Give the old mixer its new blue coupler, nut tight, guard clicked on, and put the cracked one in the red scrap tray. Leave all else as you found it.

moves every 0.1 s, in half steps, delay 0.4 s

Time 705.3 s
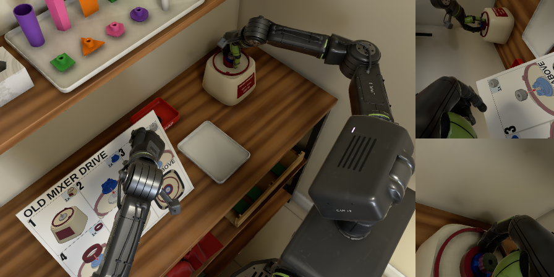C557 R525752495499600498459502591048t514513624i524575625m507576625r490542556l478542551e609705449 L461714378442573536446500416030t515485624i515422626m507457574r490460566l479461560e457700272

R501490497t503537490i498482496m499483495r500501500
R501488497t501513499i499494499m500494499r500501500
Rt500499500i500501500m500501500r500499500
R501486497t500497500i500503500m500503500r500499500
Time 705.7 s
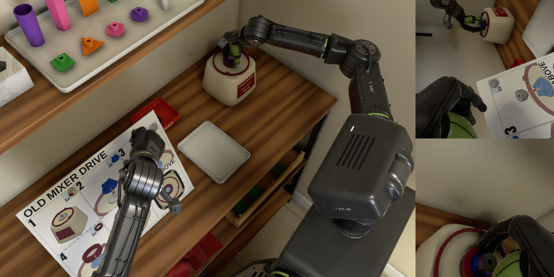C557 R525751495499600498459502591048t514513624i524575625m507576625r490542556l478542551e609704449 L461714378442573536446500416030t515485624i515422626m507457574r490460566l479461560e457699272

R502482496t500496500i500505500m500505500
R502484496t501488499i500514500m500514500r500499504l501498502
R501480497t501491499i500511500m500510500l500499502
R501470497t501496500r500499507l501498505
R501462497t500501500l500500504
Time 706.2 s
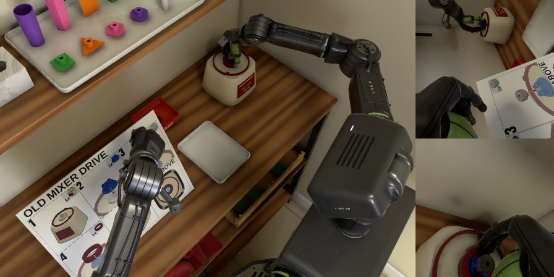C557 R524749495498600498459501591053t514510624i524578625m506579625r490542556l478542551e609704449 L461714378442573536446500416030t515485624i515422626m507457574r490460566l478461560e457699272

R502460492501496497500t500502500r500500504l500499502
R505462479506486491500t500502500r500500502l500500502
R508458466513474484500r500500502
R514452449523458473500
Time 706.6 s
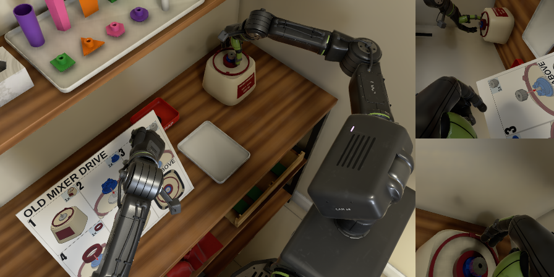C557 R525744495498600498459501591073t515502624i524589625m506589625r490541562l479540555e609703449 L461714378442573536446500416030t515485624i515422626m507457574r490460566l479461560e457699272

R519444434531442467500l500500502e525474495
R522442425535436467500
R525442423536436468500
R528444423541438472500l501499501
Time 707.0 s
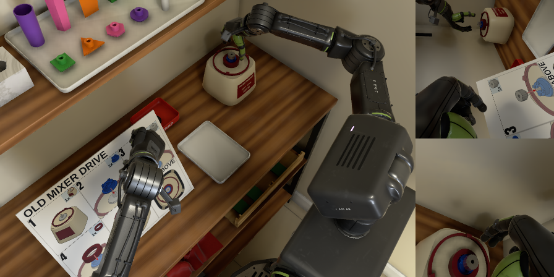C557 R526736490507600506446499584071t515504624i524589625m506589625r490540565l478540558e610700449 L461714378442573536446500416030t515485624i515422626m507457574r490460566l479461560e457699272

R527446426543438478500
R524456438535448484500
R518468454525462488500
R509482474514480493500
